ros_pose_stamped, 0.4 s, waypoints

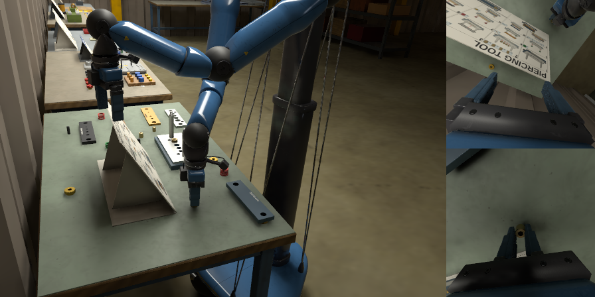R 439 121 28, 0 0 -100, 48 88 0, 21. L 639 -3 326, 0 0 -100, 0 100 0, 94. Base. Camera 986 918 691, -57 -69 -44, -79 61 5
right_pose: {position: {x: 0.4393, y: 0.1206, z: 0.0277}, orientation: {x: 0.245, y: 0.969, z: -0.002, w: 0.002}}
right_gripper: {position: 0.0206}
left_pose: {position: {x: 0.6389, y: -0.0032, z: 0.3257}, orientation: {x: 0.000, y: 1.000, z: 0.000, w: 0.000}}
left_gripper: {position: 0.0940}
base: {forward: 0.0000, left: 0.0000, turn_left: 0.000}

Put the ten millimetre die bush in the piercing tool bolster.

right_pose: {position: {x: 0.4318, y: 0.0880, z: 0.0718}, orientation: {x: 0.334, y: 0.942, z: -0.016, w: -0.007}}
right_gripper: {position: 0.0000}
left_pose: {position: {x: 0.6389, y: -0.0035, z: 0.3257}, orientation: {x: 0.000, y: 1.000, z: 0.000, w: 0.000}}
base: {forward: 0.0000, left: 0.0001, turn_left: 0.000}
